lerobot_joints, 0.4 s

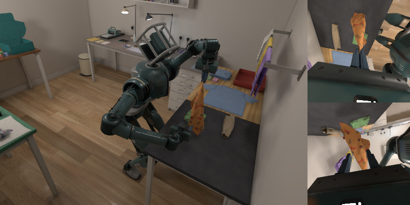R joints 105 79 -118 108 -7 60 81, 394 -209 920, 1 98 -20, -100 1 0, 44. L joints 139 -9 -101 52 134 -116 -30, 393 -46 1142, 0 19 -98, -100 1 0, 2. Torso joints 247. Base. Camera 579 -985 1592, -38 73 -57, 86 50 6
{"right_j1.pos": 105.3, "right_j2.pos": 79.4, "right_j3.pos": -118.4, "right_j4.pos": 107.6, "right_j5.pos": -7.3, "right_j6.pos": 59.9, "right_j7.pos": 80.8, "right_grip.pos": 40, "left_j1.pos": 138.9, "left_j2.pos": -8.7, "left_j3.pos": -100.8, "left_j4.pos": 51.7, "left_j5.pos": 134.1, "left_j6.pos": -115.6, "left_j7.pos": -29.6, "left_grip.pos": 2, "t1.pos": 247.4, "forward.pos": 0.0, "left.pos": 0.0, "turn_left.pos": 0.0}

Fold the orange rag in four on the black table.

{"right_j1.pos": 105.4, "right_j2.pos": 79.4, "right_j3.pos": -118.4, "right_j4.pos": 107.7, "right_j5.pos": -7.3, "right_j6.pos": 59.8, "right_j7.pos": 80.9, "right_grip.pos": 40, "left_j1.pos": 138.9, "left_j2.pos": -8.7, "left_j3.pos": -100.8, "left_j4.pos": 51.7, "left_j5.pos": 134.1, "left_j6.pos": -115.6, "left_j7.pos": -29.6, "left_grip.pos": 0, "t1.pos": 247.4, "forward.pos": -0.1, "left.pos": -0.1, "turn_left.pos": 0.0}
